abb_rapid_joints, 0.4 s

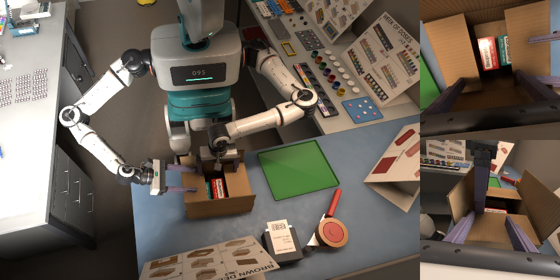R joints 59 56 -79 98 -41 45 -83, 444 -63 117, 1 92 -40, 100 -1 0, 76. L joints 95 21 -97 102 -87 84 80, 415 41 115, 0 0 -100, -1 -100 0, 128. Torso joints 379. Base. Camera 886 -30 1086, -54 5 -84, 11 99 -1
T_ROB_R: MoveAbsJ [59.2,55.5,-79.1,98.4,-40.6,45.2,-83.5], vmax, fine, tool0;
T_ROB_R: g_MoveTo 76.0;
T_ROB_L: MoveAbsJ [94.8,20.5,-97.3,101.7,-87.0,83.7,80.3], vmax, fine, tool0;
T_ROB_L: g_MoveTo 127.5;
Set_torso [379.0];
Set_base [0.0,0.0,0.0];

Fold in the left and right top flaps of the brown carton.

T_ROB_R: MoveAbsJ [63.2,56.3,-80.2,99.2,-40.5,46.5,-80.8], vmax, fine, tool0;
T_ROB_L: MoveAbsJ [94.5,20.9,-97.5,102.1,-87.1,83.4,81.0], vmax, fine, tool0;
Set_base [0.0,-0.1,0.0];
